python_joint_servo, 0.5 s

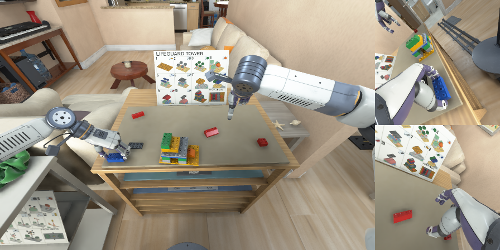R joints 93 43 -84 110 57 -94 84, 576 -177 165, 0 0 -100, 94 -34 0, 70, tips 15 4 125, 23 90 125, 6 89 125, -10 41 66, -21 39 59. L joints 53 73 -61 107 111 -68 -63, 444 290 31, 0 0 -100, -5 100 0, 60, tips 15 -9 125, 24 -84 126, 6 -84 126, -10 -40 62, -21 -40 56. Torso joints 607. Base. Head 0 45. Camera 131 0 521, 71 0 -71, 0 -100 0
right.servo_j([1.616, 0.746, -1.466, 1.921, 1.000, -1.638, 1.466])
right.gripper.move(0.070)
right.move_thumb(0.015, 0.004, 0.125)
right.move_index(0.023, 0.090, 0.125)
right.move_middle(0.006, 0.089, 0.125)
right.move_ring(-0.010, 0.041, 0.066)
right.move_little(-0.021, 0.039, 0.059)
left.servo_j([0.932, 1.271, -1.059, 1.859, 1.939, -1.182, -1.101])
left.gripper.move(0.060)
left.move_thumb(0.015, -0.009, 0.125)
left.move_index(0.024, -0.084, 0.126)
left.move_middle(0.006, -0.084, 0.126)
left.move_ring(-0.010, -0.040, 0.062)
left.move_little(-0.021, -0.040, 0.056)
torso.move(0.607)
base.move(0.000, 0.000, 0.000)
head.move(0.001, 0.785)

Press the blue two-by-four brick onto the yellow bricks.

right.move_thumb(0.015, 0.005, 0.125)
right.move_index(0.023, 0.089, 0.125)
right.move_ring(-0.010, 0.041, 0.065)
right.move_little(-0.022, 0.039, 0.059)
left.servo_j([1.018, 1.276, -1.010, 1.954, 1.905, -1.195, -0.825])
left.gripper.move(0.045)
left.move_thumb(0.016, -0.016, 0.124)
left.move_index(0.023, -0.081, 0.126)
left.move_middle(0.006, -0.079, 0.125)
left.move_ring(-0.010, -0.041, 0.058)
left.move_little(-0.021, -0.041, 0.052)
